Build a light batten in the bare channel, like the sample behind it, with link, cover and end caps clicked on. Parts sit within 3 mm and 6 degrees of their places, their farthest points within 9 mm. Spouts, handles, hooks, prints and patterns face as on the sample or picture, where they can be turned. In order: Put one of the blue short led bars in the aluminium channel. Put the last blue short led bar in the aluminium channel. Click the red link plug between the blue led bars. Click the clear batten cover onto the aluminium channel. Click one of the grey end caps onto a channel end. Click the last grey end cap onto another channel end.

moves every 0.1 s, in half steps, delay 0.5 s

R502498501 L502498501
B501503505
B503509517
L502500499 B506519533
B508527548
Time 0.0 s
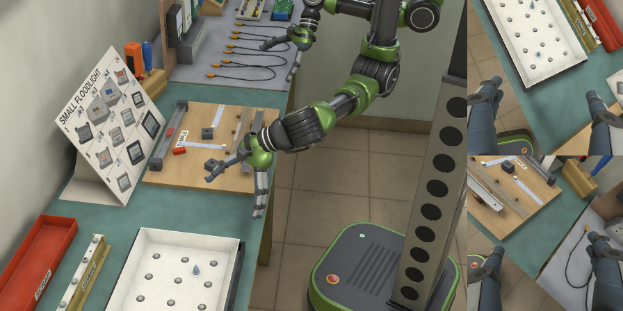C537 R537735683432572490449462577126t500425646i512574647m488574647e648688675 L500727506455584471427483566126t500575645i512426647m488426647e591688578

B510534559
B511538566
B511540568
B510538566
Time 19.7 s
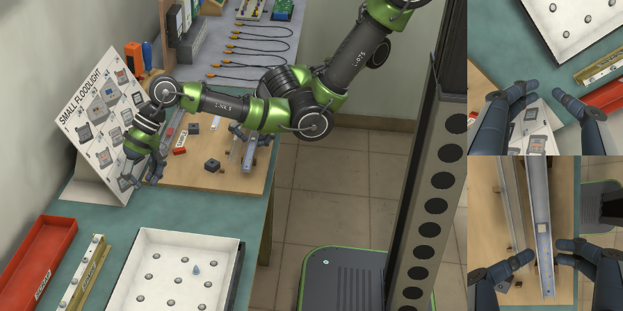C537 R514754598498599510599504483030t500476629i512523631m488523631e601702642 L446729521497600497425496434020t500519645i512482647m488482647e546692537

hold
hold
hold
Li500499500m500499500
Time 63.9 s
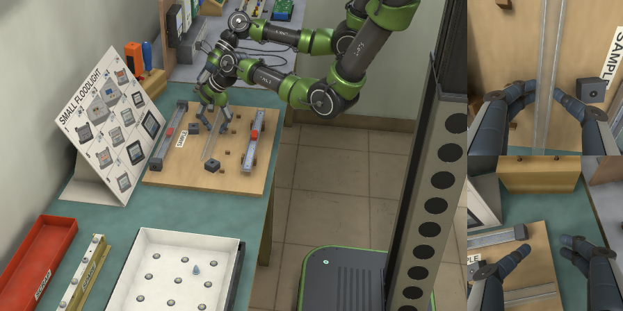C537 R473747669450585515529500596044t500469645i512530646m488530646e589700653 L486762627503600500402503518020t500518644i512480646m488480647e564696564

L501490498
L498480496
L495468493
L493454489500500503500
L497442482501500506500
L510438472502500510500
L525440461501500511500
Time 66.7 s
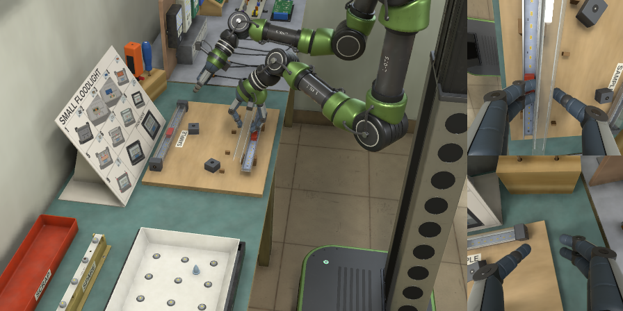C537 R473747669450585515529500596044t500469645i512530646m488530646e589700653 L511748609487599502402487518020t500518644i512481646m488481646e590702538

L497510500500500497500
L492504501498500493500
L490500502497500485500
L492502501495500478500
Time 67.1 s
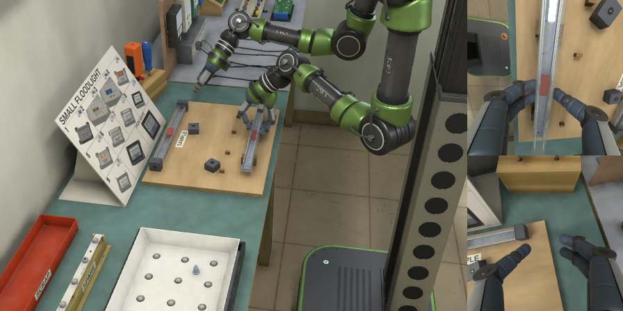C537 R473747669450585515529500596044t500469645i512530646m488530646e589700653 L517750609486599501402486517020t500518644i512481646m488481646e592702535

L492504501496500473500
L494506501494500472500
L497508500497502479500
L501512498497502485500
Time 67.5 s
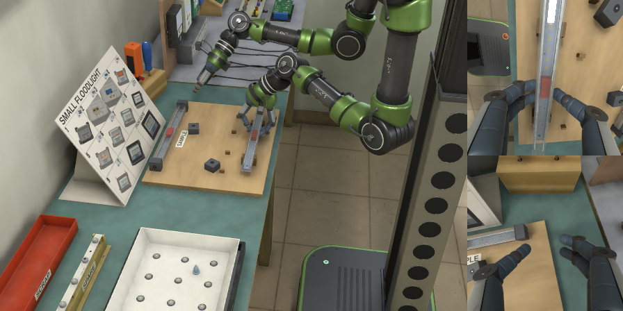C537 R473747669450585515529500596044t500469645i512530646m488530646e589700653 L516751609489599501402489517020t500518644i512481646m488481646e591702536

L503518497t500474488i500526488
L503520497501502496500
L505522497
L505522497t500472486i500525490m500525490
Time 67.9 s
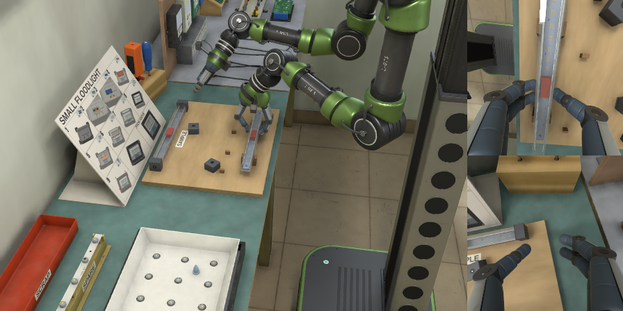C537 R473747669450585515529500596044t500469645i512530646m488530646e589700653 L515751609503600498402503517020t500518644i512480646m488481646e587702542

L505522497
hold
L505520497
hold
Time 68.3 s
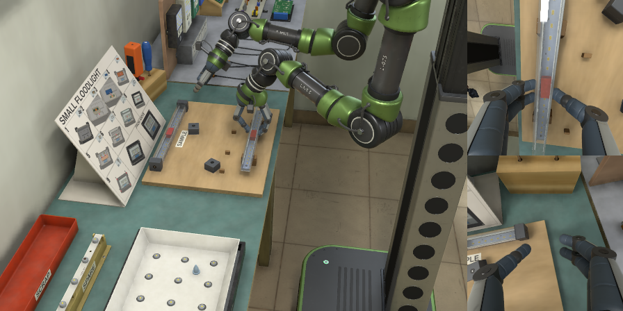C537 R473747669450585515529500596044t500469645i512530646m488530646e589700653 L515752609506600499402506518020t500517643i512480646m488480646e586702542

hold
hold
L505514497
L505512497
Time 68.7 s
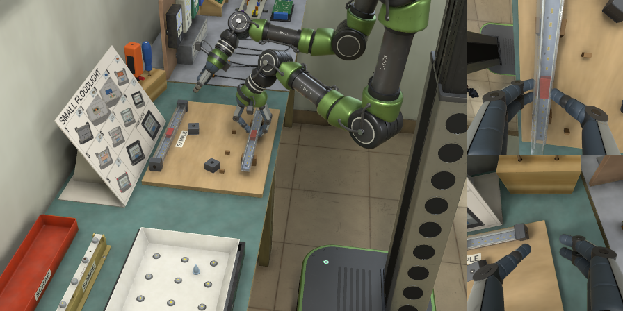C537 R473747669450585515529500596044t500469645i512530646m488530646e589700653 L515752609506600499402506518020t500515641i512478647m488478647e586702542

L505506497
L505498497
L505492497
L505486497
L505484497
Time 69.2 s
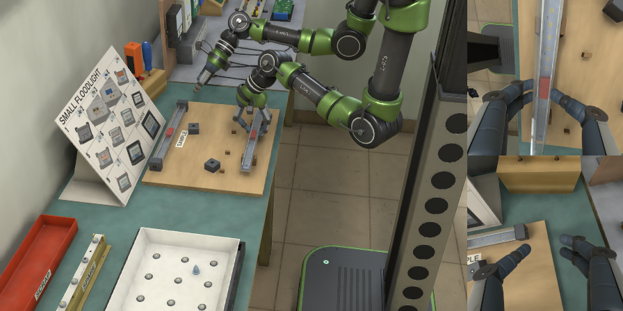C537 R473747669450585515529500596044t500469645i512530646m488530646e589700653 L515752609506600499402506518020t500515641i512478647m488478647e586702542

L504486498
hold
hold
hold
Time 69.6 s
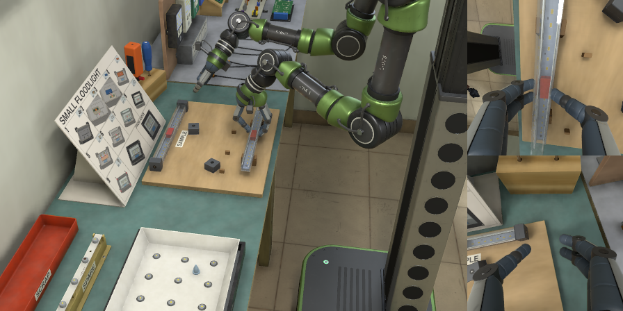C537 R473747669450585515529500596044t500469645i512530646m488530646e589700653 L515751609507600499402507518020t500515642i512478647m488478647e586702542

hold
L500492500
L498486499500500503500
L493478499502500507500
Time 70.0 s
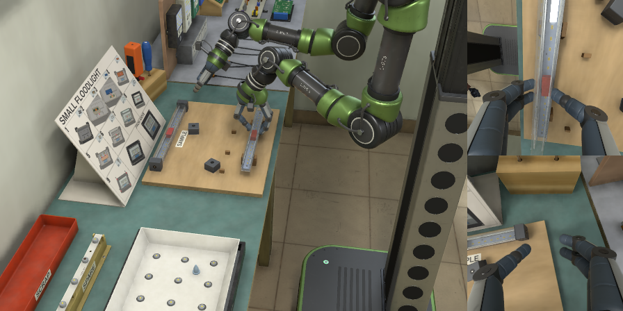C537 R473747669450585515529500596044t500469645i512530646m488530646e589700653 L516750609507600498402507518020t500515642i512478647m488478647e586702542

L487474500503500513500
L480476502505500519500
L475486502504500524500
L473500504504500524500
L476512504503500521500
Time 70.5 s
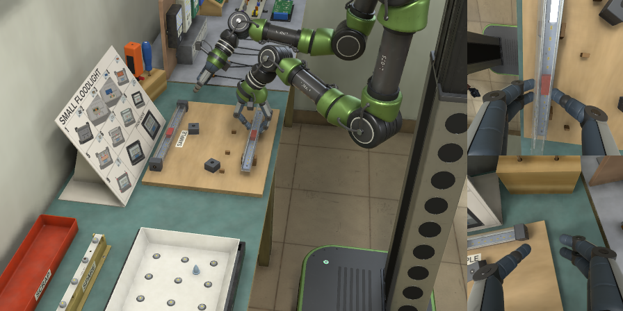C537 R473747669450585515529500596044t500469645i512530646m488530646e589700653 L515748609506600499402506518020t500515642i512478647m488478647e586702542

L483516502503500515500
L492516501504500511500
L496510499502500507500
hold
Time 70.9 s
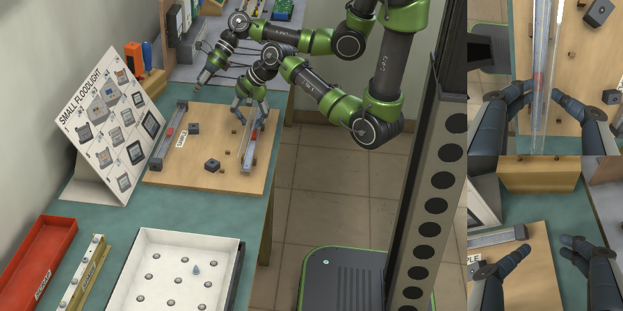C537 R473747669450585515529500596044t500469645i512530646m488530646e589700653 L511745609494600501402494518020t500515642i512478647m488478647e587702541

hold
hold
L513500497500498500500
L525500495
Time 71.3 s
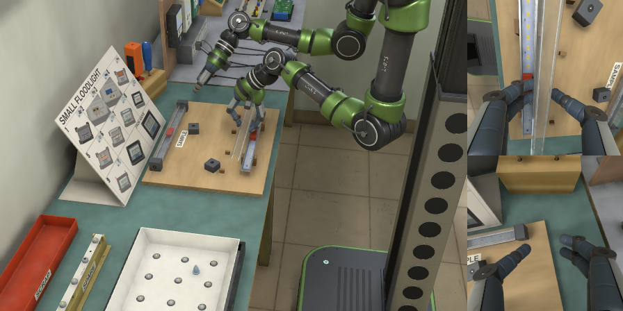C537 R473747669450585515529500596044t500469645i512530646m488530646e589700653 L508748610487599502403487518020t500515642i512478647m488478647e588702540

L542502493499498502500
L550504492499498502500
L546508494499498502500
L534512494t500473486i500526489
L515514497
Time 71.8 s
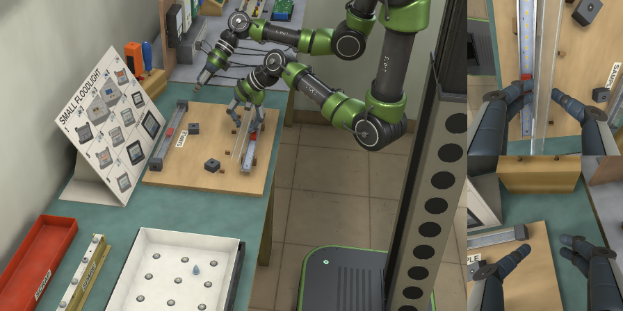C537 R473747669450585515529500596044t500469645i512530646m488530646e589700653 L509748610486599502403486518020t500515642i512478647m488478647e589702539

L503512500
L494508501
L490502502500500497500
L489502501499500489500
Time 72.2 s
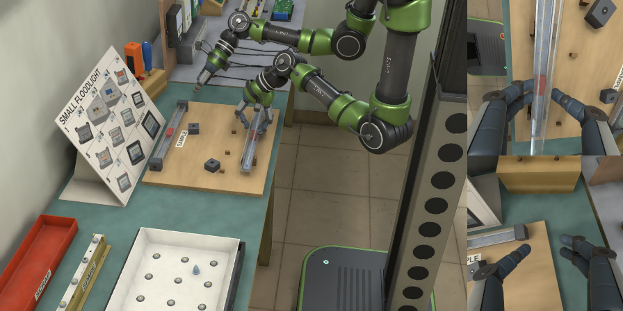C537 R473747669450585515529500596044t500469645i512530646m488530646e589700653 L516749609486599502402486517020t500515642i512478647m488478647e592702535

L492502501498500480500
L492502501496500473500
L492502501496500471500
L494506501496500476500
